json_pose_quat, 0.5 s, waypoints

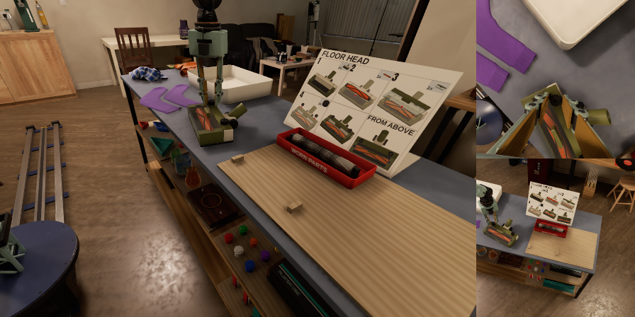R 896 -171 81, -1 0 -100, 67 -74 0, 36. Base. Camera 486 -966 391, 47 68 -56, 83 -56 1
{"arm": {"position": [0.896, -0.171, 0.081], "rotation": [0.001, -0.932, -0.362, 0.003], "gripper": 0.036}, "base": [0.000, 0.000, 0.000]}

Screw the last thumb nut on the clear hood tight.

{"arm": {"rotation": [0.000, -0.712, -0.702, 0.003]}}
